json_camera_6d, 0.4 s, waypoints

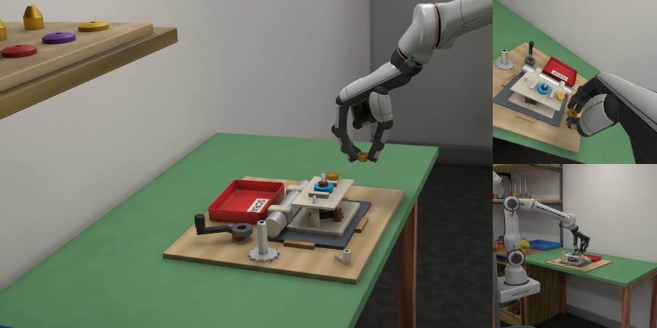R 241 -25 1565, 5 94 32, -87 -11 48, 18, tips 21 47 176, 34 86 178, 9 87 178, -15 61 80, -31 59 72. Base. Camera 659, -6 -94 -34
{"arm": {"position": [0.241, -0.025, 1.565], "rotation": [-0.488, 0.307, -0.817, -0.871, -0.113, 0.478], "gripper": 0.018, "thumb": [0.021, 0.047, 0.176], "index": [0.034, 0.086, 0.178], "middle": [0.009, 0.087, 0.178], "ring": [-0.015, 0.061, 0.080], "little": [-0.031, 0.059, 0.072]}, "base": [0.000, 0.000, 0.000]}

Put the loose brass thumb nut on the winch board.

{"arm": {"position": [0.271, 0.033, 1.616], "rotation": [-0.641, 0.291, -0.710, -0.765, -0.171, 0.620], "gripper": 0.003, "thumb": [0.022, 0.057, 0.174], "index": [0.033, 0.080, 0.176], "middle": [0.008, 0.083, 0.176], "ring": [-0.015, 0.061, 0.080], "little": [-0.030, 0.059, 0.073]}, "base": [0.000, 0.000, 0.000]}
